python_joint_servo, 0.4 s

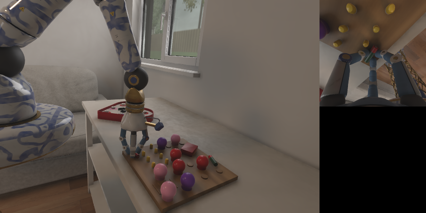R joints 5 34 -8 126 14 21 139, 418 -76 31, 0 1 -100, -96 -27 -1, 15, tips 0 -19 147, 12 8 147, -11 7 147. Torso joints 535. Camera 287 -603 352, 36 89 -27, 93 -36 8
arm.servo_j([0.094, 0.601, -0.139, 2.191, 0.250, 0.362, 2.422])
arm.gripper.move(0.015)
arm.move_thumb(0.000, -0.019, 0.147)
arm.move_index(0.012, 0.008, 0.147)
arm.move_middle(-0.011, 0.007, 0.147)
torso.move(0.535)

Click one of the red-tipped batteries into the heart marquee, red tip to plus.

arm.servo_j([0.094, 0.605, -0.138, 2.190, 0.251, 0.360, 2.421])
arm.gripper.move(0.000)
arm.move_thumb(0.000, -0.017, 0.147)
arm.move_index(0.004, 0.002, 0.147)
arm.move_middle(-0.010, 0.005, 0.146)
